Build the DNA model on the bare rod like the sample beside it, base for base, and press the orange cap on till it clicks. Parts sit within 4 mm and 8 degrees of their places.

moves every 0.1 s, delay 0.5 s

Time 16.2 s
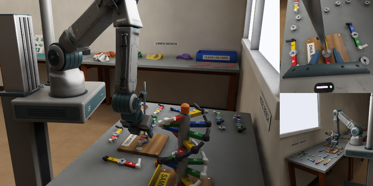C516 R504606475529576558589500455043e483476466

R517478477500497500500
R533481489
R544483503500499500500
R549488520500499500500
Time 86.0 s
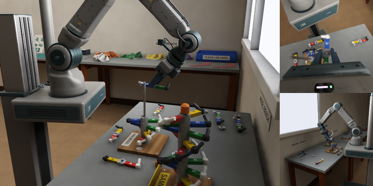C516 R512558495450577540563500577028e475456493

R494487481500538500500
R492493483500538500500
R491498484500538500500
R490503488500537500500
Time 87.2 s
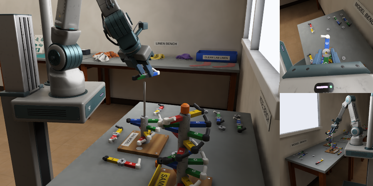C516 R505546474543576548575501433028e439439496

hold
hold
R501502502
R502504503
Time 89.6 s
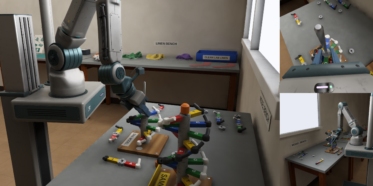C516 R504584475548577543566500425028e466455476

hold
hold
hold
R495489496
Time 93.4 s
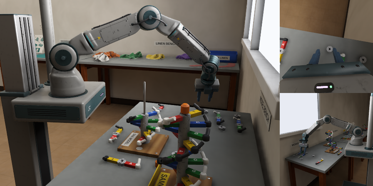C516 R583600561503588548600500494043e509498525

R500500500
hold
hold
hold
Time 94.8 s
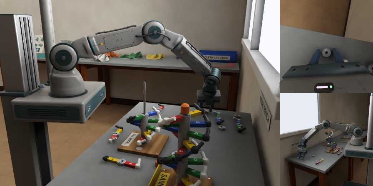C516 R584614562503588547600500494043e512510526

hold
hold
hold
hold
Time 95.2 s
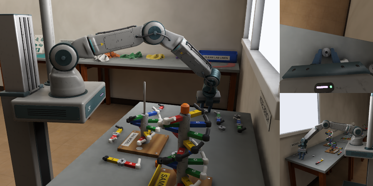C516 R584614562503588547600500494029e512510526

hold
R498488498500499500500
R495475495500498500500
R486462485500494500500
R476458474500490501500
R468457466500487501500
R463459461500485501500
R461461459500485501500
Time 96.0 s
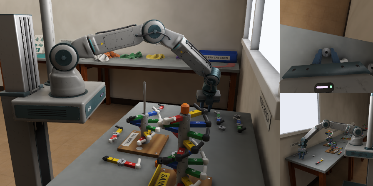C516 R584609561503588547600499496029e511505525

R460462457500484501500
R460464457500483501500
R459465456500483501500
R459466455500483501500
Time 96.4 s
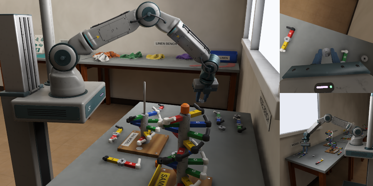C516 R571592548494588547599500513029e504487517

R458467455500483501500
R458467455500483501500
R458467455499483501500
R459467455499483500500
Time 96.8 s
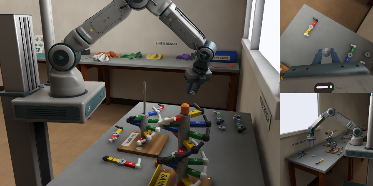C516 R555576530484588545593500535029e494471508

R459468455500483501500
R458468454500483501500
R458470454500483501500
R458476456500483501500
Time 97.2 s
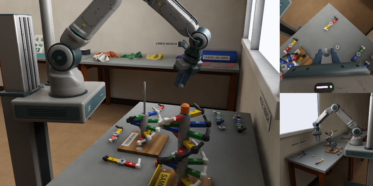C516 R537562512473588539582500557029e482459502

R459485458500484501500
R465495465499486501500
R472503472499489501500
R481506482500492500500
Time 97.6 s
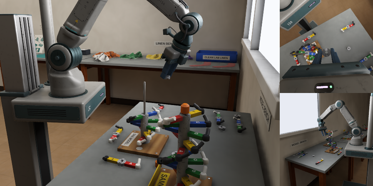C516 R520549493465588532566499575029e469451498

R488506489500495500500
R494503495
hold
hold
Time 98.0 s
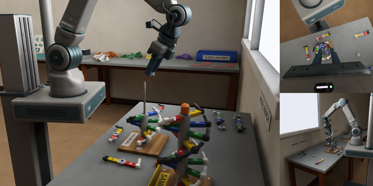C516 R505546478459588524550500587029e462447496

hold
hold
R500502499
R500504499500499500500
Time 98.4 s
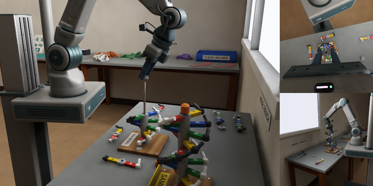C516 R502548475458588522546500589029e461447495

R500505499
R500506500
R500507500
R500509500
R500514500
R500521500
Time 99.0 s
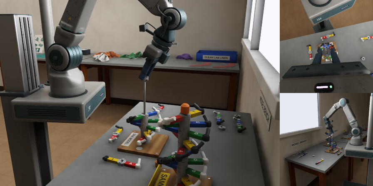C516 R502549475458588521545500589029e462447495

R500531500
R500539500
R501542500
R500540500
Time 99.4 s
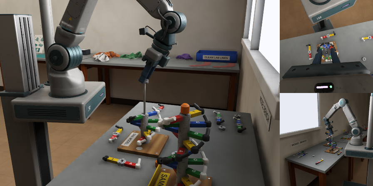C516 R502552475457588521545500589029e464448494

R500534500
R500527500
R500518500
R500511500
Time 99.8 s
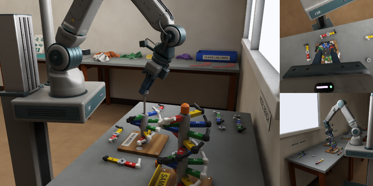C516 R502566475457588521545500589029e472454491

R500505500
hold
hold
R500500500
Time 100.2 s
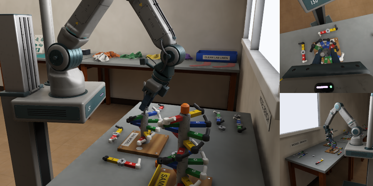C516 R502580475457588521545500589029e479459488

R500500500500500500514
hold
hold
hold
hold
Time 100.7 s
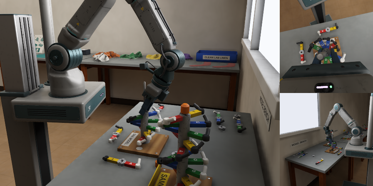C516 R502582475458588521545500589029e479460488

hold
R506489497
R513477495500498500500
R523473498500492500500
R531476505500485500500
R533485518500477500500
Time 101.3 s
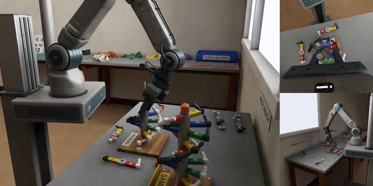C516 R502582475458588521545500589043e479460488

R529494533500472500500
R520502548500472500500
R511507558500474500500
R505511562500475500500
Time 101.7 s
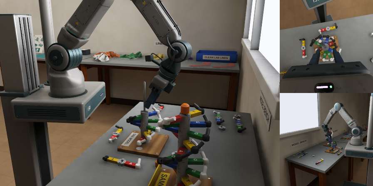C516 R511572474456588516535500594043e479459491

R503515563500476500500
R503518562500477500500
R502520561500477500500
R502521561500476500500
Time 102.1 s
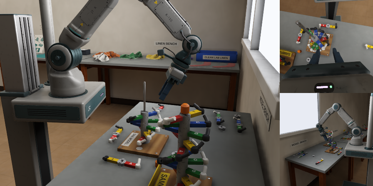C516 R520572493453588498495500600043e483460502

R503522561500476500500
R503523561501477499500
R502525560501478499500
R502527557500479500500
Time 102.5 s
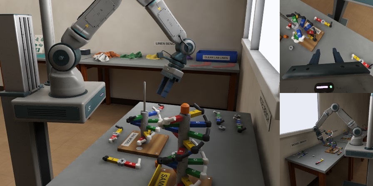C516 R521579519456588481461500592043e487463516

R503527552500480500500
R502525542500484500500
R501522531501488500500
R501518519501492499500
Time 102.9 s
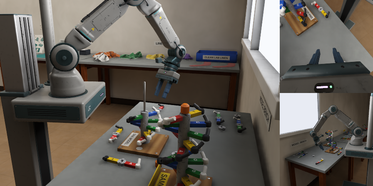C516 R522589545465588468432500573043e492472532

R501514509500496499500
R500507503
hold
R500499500501500500500
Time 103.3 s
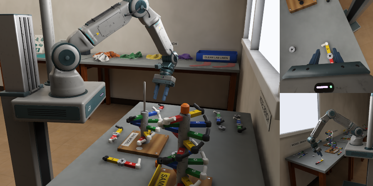C516 R522600564474588460416499554043e495483546

hold
hold
hold
R500513500
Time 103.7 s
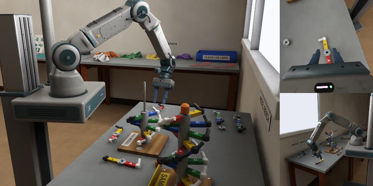C516 R523604566476588459414500551043e495486548

R500525500
R500527500
R500520500
R499511499
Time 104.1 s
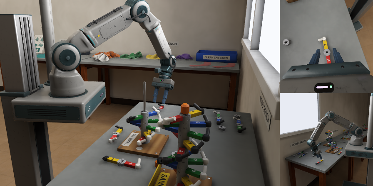C516 R523603566476588460414500551043e495485548

R500504500
hold
hold
R499500499500500500460
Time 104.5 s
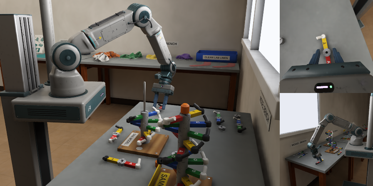C516 R523613566476588460414500551043e498492550

R500500499500500500460
R500500500500500500471
hold
hold
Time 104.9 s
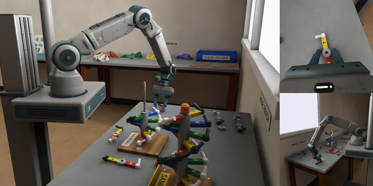C516 R523614566476588460414500551043e498493550

hold
R500487498500501500500
R499474494500505500500
R497464484500514500500
R495462473500523500500
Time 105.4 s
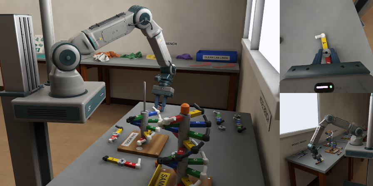C516 R523614566476588460414500551028e498493550

R494462465500530500500
R493463461500533501500
R493466460500534501500
R494468460500535500500
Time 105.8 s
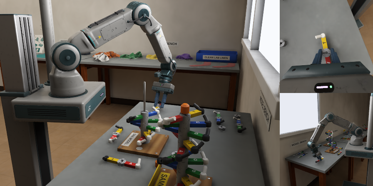C516 R522605564472588462419500559028e496486546

R494470461500535500500
R493471461500535501500
R493472460500535501500
R494473459500535500500
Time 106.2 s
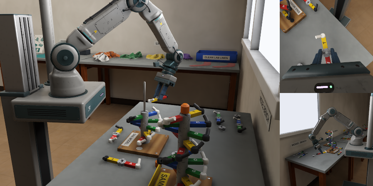C516 R519590548458588479455500589028e493472530

R495474459500535500500
R495475459500536500500
R495475460500536500500
R495474460500535500500
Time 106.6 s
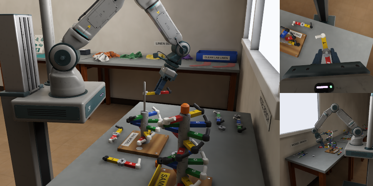C516 R517577531453588503506500600028e485461516

R495474460500535500500
R495474460500536500500
R495473460501536500500
R494474459501535500500
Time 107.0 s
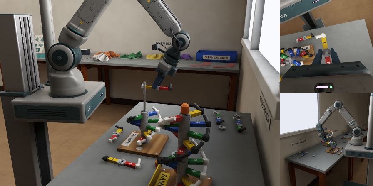C516 R515566514461588526556500583028e474453505

R493476460500535500500
R491479462500536501500
R489486468500535500500
R488493474500533500500
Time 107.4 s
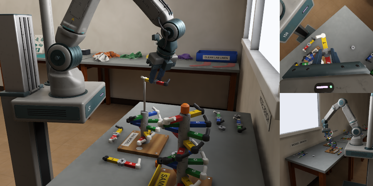C516 R513555496480588543590500543028e462447498

R487500483500528500500
R488504491500523500500
R491505496499516500500
R494505498499509500500
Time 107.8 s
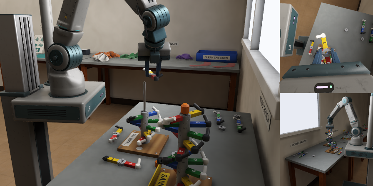C516 R509546480504588547600500492028e451442496

R497503499500504500500
hold
hold
hold
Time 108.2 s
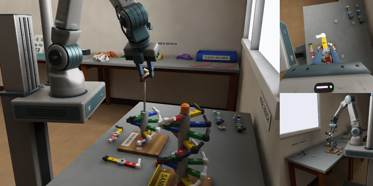C516 R504547475520588543591500458028e443440498

hold
R500502500
R500503500
R500505500
R500506500
R500507500
